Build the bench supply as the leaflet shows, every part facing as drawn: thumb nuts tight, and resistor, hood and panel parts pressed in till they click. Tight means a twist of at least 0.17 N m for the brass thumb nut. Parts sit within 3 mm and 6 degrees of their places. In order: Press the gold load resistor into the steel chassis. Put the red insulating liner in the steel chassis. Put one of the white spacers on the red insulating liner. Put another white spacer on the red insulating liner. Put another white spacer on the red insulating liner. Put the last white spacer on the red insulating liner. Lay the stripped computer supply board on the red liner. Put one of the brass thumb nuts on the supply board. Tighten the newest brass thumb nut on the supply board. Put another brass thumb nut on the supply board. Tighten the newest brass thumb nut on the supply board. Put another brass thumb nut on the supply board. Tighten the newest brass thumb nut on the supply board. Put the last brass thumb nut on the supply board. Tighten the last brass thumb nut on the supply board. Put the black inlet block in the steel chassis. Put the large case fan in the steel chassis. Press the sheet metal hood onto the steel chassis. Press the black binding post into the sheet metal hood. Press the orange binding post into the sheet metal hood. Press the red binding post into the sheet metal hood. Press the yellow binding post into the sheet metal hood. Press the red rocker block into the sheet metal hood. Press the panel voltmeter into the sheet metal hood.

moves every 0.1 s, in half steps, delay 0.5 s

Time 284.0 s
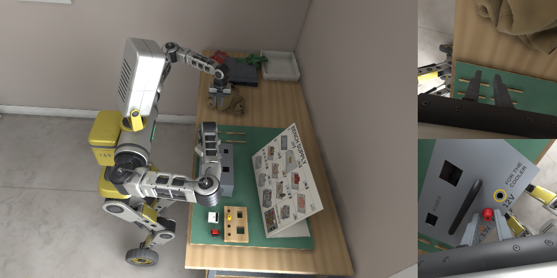C549 R503757440501600500427500431026e500698368 L517757533500600500600500497024e454702567

R547532388498470500500
R548536392498472500500e457528426
R548538392500472500500e454524433
R546544392500472500500
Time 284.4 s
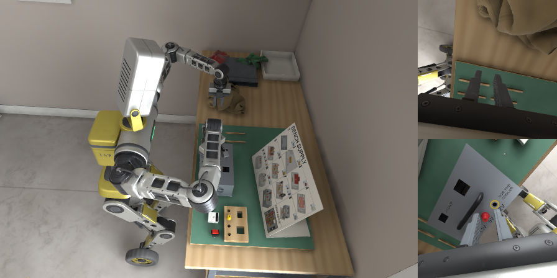C549 R509747426500600500436500423026e495696355 L517757533500600500600500497024e454702567

R544550398498472500500
R536566415498478500500
R528578438498484498500
R515568465500490498500
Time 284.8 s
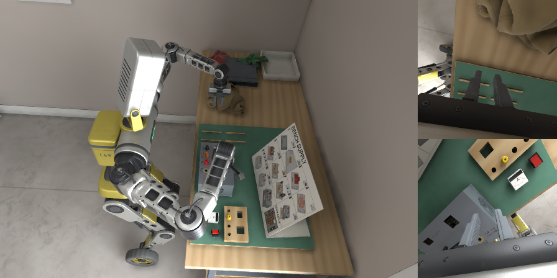C549 R519754403500600501454500411029e486703338 L517757533500600500600500497024e454702567

R505546486500496500500
R502522498
R500508502
hold
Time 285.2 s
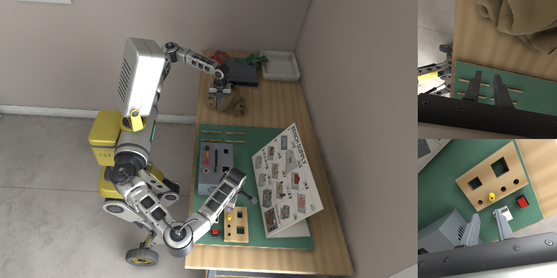C549 R527768384500600500470500405029e479710330 L517757533500600500600500497024e454702567

hold
R500514500
R500526502
R500532502
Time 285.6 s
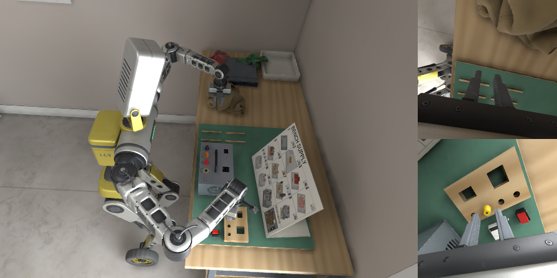C549 R528774382500600500471500404029e479713330 L517757533500600500600500497024e454702567

R500526500
R500516500
R500506500500500500470
hold
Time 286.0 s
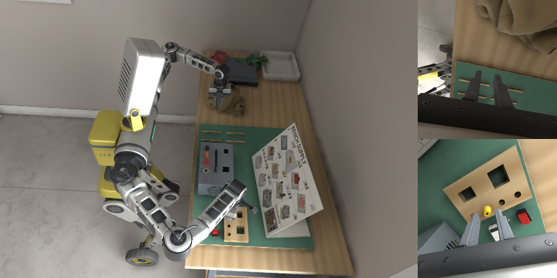C549 R528777383500600500471500404029e479714330 L517757533500600500600500497024e454702567

hold
hold
R500496500
R500482500
